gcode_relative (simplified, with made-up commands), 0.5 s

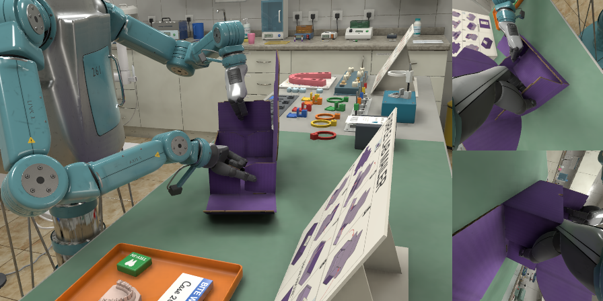R 482 -106 887, 86 -6 -51, 7 100 1, 0, tips 15 39 124, 17 50 125, 7 45 63. L 464 106 974, 19 36 -92, -6 93 35, 0, tips 15 -38 124, 17 -49 123, 6 -45 65. Base. Camera 468 -1057 1300, -4 94 -34, 100 3 -5

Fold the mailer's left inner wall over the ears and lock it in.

T2 G91 G1 X-0.5 Y-3.2 Z0.4 A1.0 B0.3 C0.4 S0.0
T2 M100 (thumb) -0.5 3.4 2.2
T2 M100 (index) -1.3 -3.8 2.7
